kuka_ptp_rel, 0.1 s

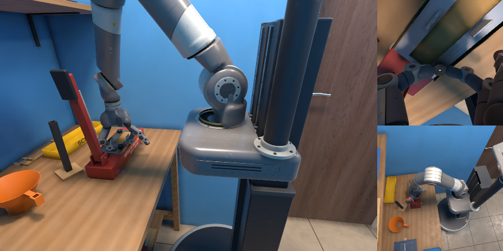R joints -13 32 -31 128 27 33 84, 461 -111 79, 0 0 -100, -75 -66 0, 19, tips 0 -22 157, 30 105 171, 0 20 160, -30 106 170. Torso joints 811. Base. Camera 85 561 511, 11 -90 -43, -99 -12 -1

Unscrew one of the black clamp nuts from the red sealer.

PTP_REL {A1 -0.34, A2 0.04, A3 -0.32, A4 0.04, A5 0.20, A6 0.03, A7 0.58}
GRIP(22.2)
SET_thumb({thumb_x 0.0, thumb_y -1.5, thumb_z 0.1})
SET_middle({middle_x 0.0, middle_y 1.5, middle_z 0.1})
